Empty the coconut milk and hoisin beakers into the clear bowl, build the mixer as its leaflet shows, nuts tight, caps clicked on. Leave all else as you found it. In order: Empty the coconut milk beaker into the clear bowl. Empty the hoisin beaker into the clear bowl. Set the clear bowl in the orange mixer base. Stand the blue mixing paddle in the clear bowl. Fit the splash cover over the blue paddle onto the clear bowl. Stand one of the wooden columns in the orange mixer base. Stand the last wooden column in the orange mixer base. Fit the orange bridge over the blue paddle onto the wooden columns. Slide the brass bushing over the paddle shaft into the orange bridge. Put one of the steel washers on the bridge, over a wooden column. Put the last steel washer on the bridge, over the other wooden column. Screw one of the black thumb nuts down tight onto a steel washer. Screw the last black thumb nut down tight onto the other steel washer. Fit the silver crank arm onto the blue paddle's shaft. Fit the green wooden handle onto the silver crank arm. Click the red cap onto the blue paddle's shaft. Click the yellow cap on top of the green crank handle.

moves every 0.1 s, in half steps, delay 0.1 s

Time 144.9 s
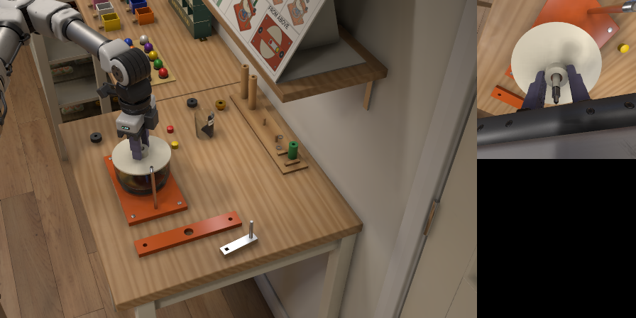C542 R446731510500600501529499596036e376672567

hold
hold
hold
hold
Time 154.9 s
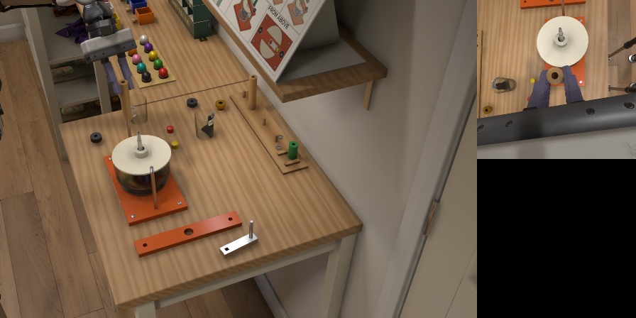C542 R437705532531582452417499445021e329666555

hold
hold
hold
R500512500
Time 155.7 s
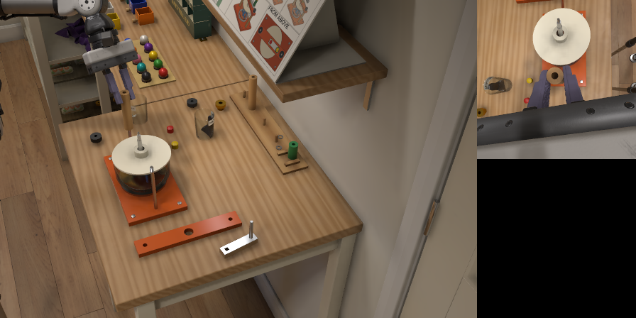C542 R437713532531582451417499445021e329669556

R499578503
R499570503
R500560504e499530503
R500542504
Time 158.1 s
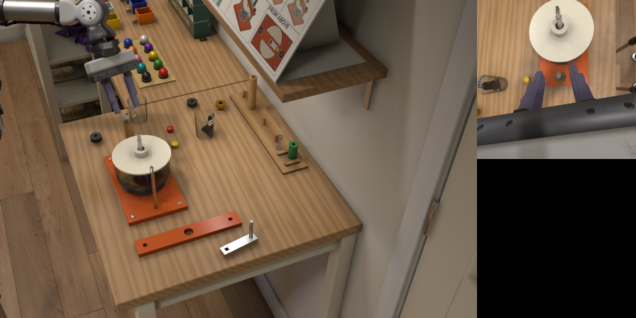C542 R437717533532582452417500445038e328671556

R543500539500496500500e537506522
R559508556500494500500e552514528
R569512569500492500500
R574514575500490500500
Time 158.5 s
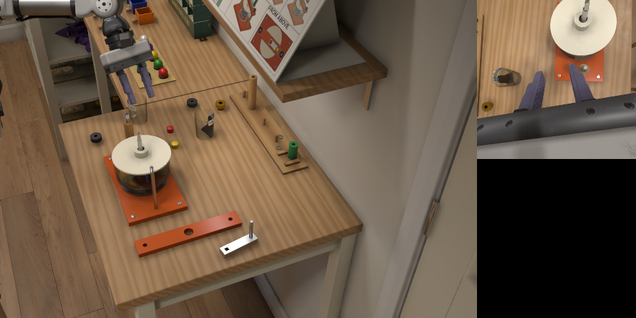C542 R447717542533582453419499442038e336671560

R575516577502490499500
R576518578502490499500
R576520578502490499500
R575522577502488499500
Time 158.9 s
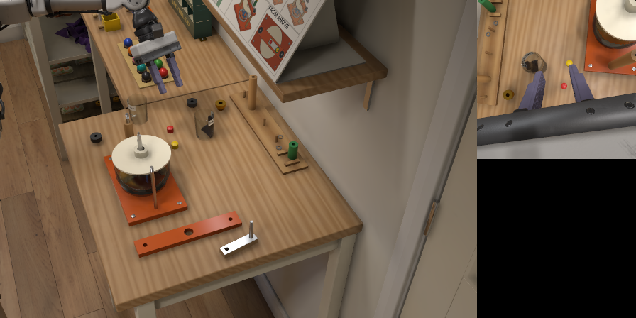C542 R463720558536582455423499437038e352673565

R575524577502488499500
R577524576501488497500
R582524571502488499500
R586520567502486499500
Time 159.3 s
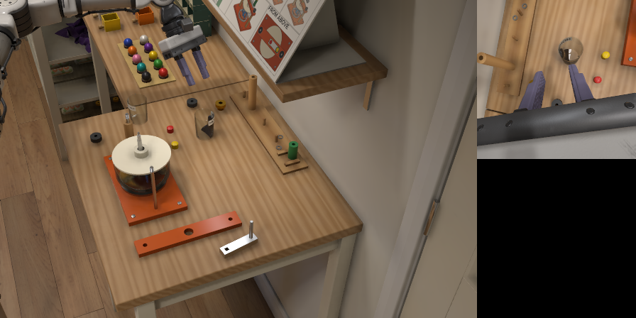C542 R480725573540581458428499431038e369676568

R593512557502484499500
R594506546502484499500
R586500531502484499500
R572498520502486499500
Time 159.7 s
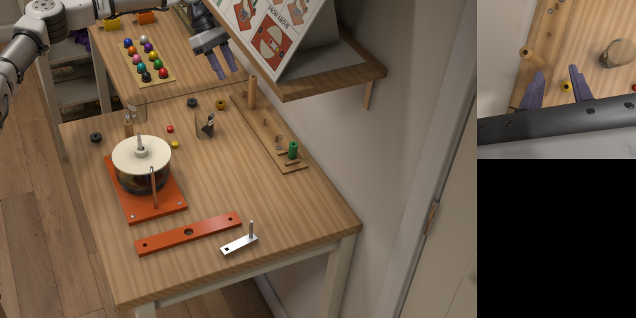C542 R499728584544582462435499424038e390678566

R551498513502490499500
R532498507502494499500
R515498504502496499500
hold
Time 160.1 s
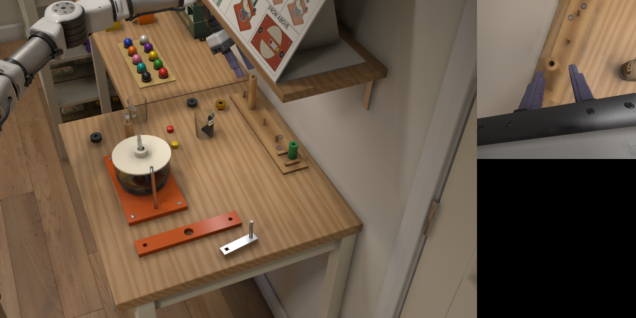C542 R508727586546582466440500420038e402678563

hold
hold
R505508497
R511518495
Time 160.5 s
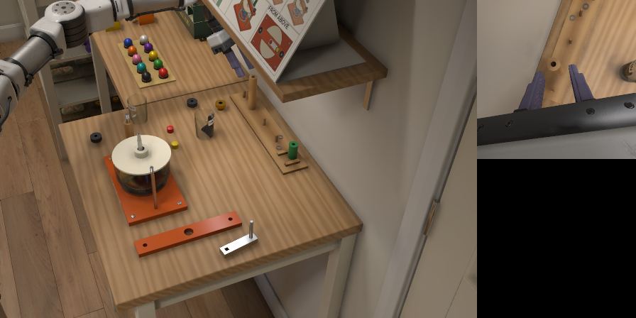C542 R509727586546582466441500420038e402678563

R518530491
R522534489
R520530490
R512520492500500500462
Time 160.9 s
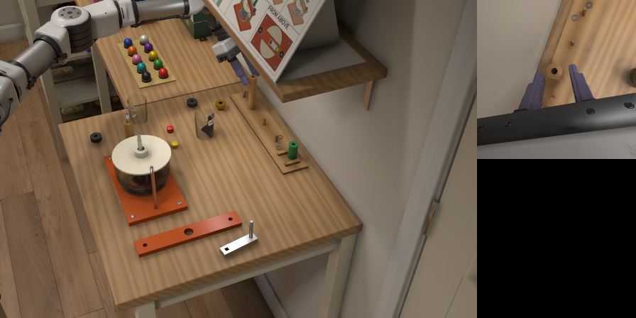C542 R512733584546582466440500420038e405681562

R505510496
R502504499
hold
hold
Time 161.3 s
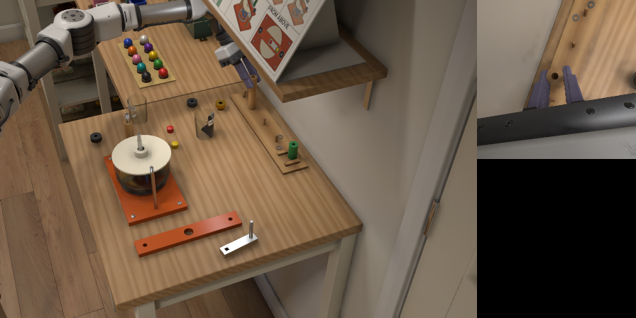C542 R514735583546582466440500420021e406682561

hold
hold
hold
R500488500
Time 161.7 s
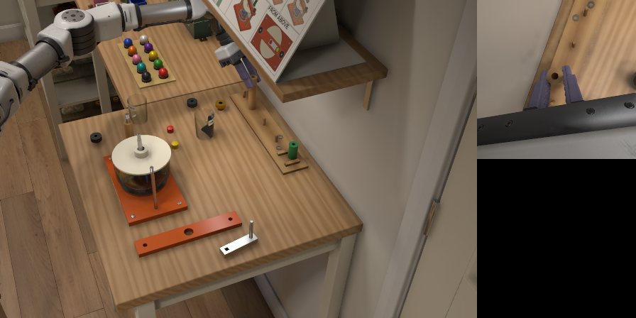C542 R514735583546582466440500420020e407682561

R500474500
R499456498
R495450498
R477462498500502500500
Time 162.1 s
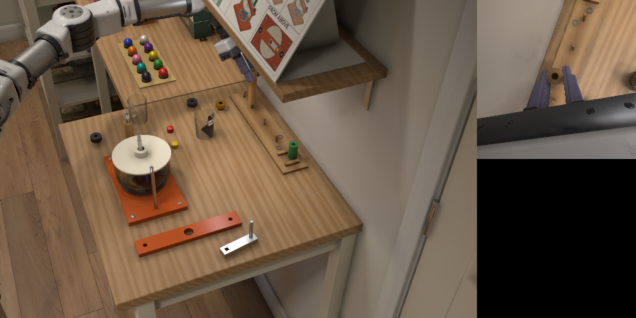C542 R513729583546582466440500420020e406680561

R454480498500506500500
R425496497498510501500
R403500492498512501500
R390500485500514500500
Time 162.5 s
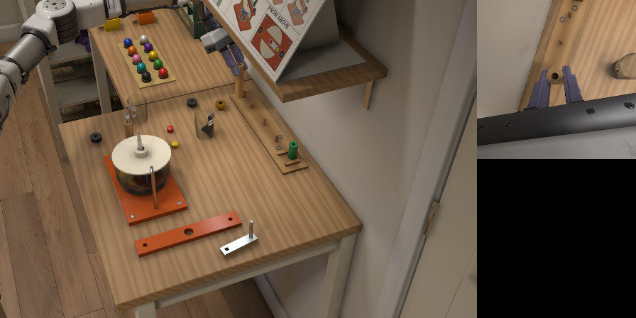C542 R502725583544582464437500422020e397677564

R388498477500516500500e388502512
R392494466498516501500e396504506
R398488452498518501500
R408480436498520501500
